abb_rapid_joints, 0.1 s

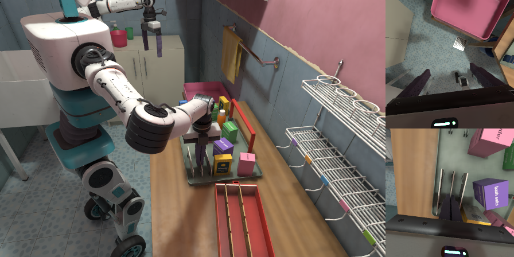R joints 96 99 -120 125 -105 72 -32, 277 -432 40, 0 0 -100, 87 -50 0, 2. L joints 96 44 -86 85 -86 99 -138, 521 257 226, 0 0 -100, 0 -100 0, 128. Torso joints 387. Base. Camera -160 -888 687, 52 60 -61, 76 -65 2
T_ROB_R: MoveAbsJ [96.5,99.3,-119.6,125.1,-104.7,71.8,-31.5], vmax, fine, tool0;
T_ROB_R: g_MoveTo 2.3;
T_ROB_L: MoveAbsJ [96.2,43.6,-86.0,85.0,-86.2,98.6,-138.0], vmax, fine, tool0;
T_ROB_L: g_MoveTo 128.0;
Set_torso [386.5];
Set_base [0.0,0.0,0.0];

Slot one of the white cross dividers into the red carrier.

T_ROB_R: MoveAbsJ [96.5,99.3,-119.6,125.0,-104.7,71.8,-31.6], vmax, fine, tool0;
T_ROB_R: g_MoveTo 0.1;
